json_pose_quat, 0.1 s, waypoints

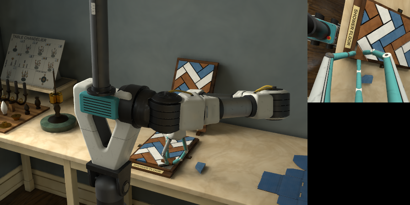R 365 -69 51, 12 20 -97, 97 -23 8, 24, tips 0 -16 199, 18 10 199, -16 9 199. Base. Camera -945 -665 916, 82 42 -38, 46 -89 0
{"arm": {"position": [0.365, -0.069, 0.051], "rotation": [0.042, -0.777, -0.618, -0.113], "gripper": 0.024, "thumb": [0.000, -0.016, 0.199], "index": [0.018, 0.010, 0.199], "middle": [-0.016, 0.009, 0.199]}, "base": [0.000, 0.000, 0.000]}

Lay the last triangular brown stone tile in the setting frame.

{"arm": {"position": [0.364, -0.069, 0.049], "rotation": [0.042, -0.779, -0.616, -0.113], "gripper": 0.009, "thumb": [0.000, -0.005, 0.195], "index": [0.000, 0.000, 0.193], "middle": [0.002, 0.003, 0.193]}}
